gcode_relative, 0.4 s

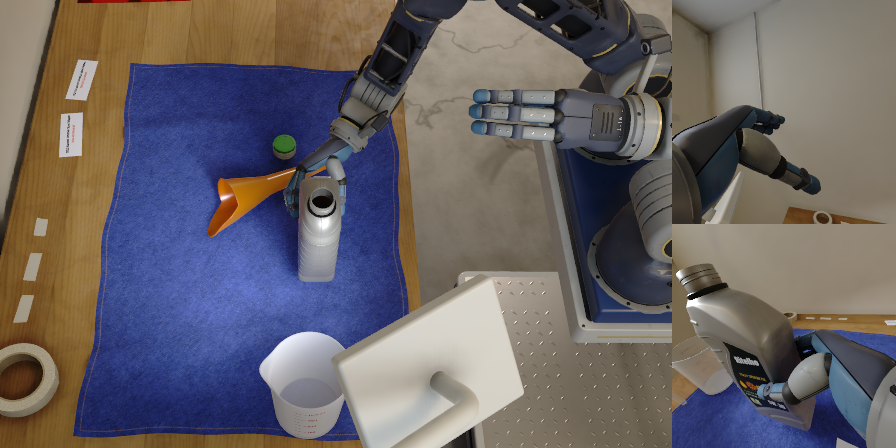R 688 26 163, -6 86 -51, 100 7 -1, 54, tips 13 9 105, 17 75 107, 3 75 105, -11 75 102. L 525 216 631, 83 -40 -39, -56 -53 -64, 81, tips 13 11 103, 18 -88 105, 4 -90 105, -11 -90 102. Camera 732 769 1250, -5 -55 -83, -100 2 5

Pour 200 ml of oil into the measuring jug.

T1 G91 G1 X12.1 Y69.6 Z23.4 A-12.1 B-0.7 C-3.0 S38.5
T2 G91 G1 X0.0 Y-0.1 Z0.0
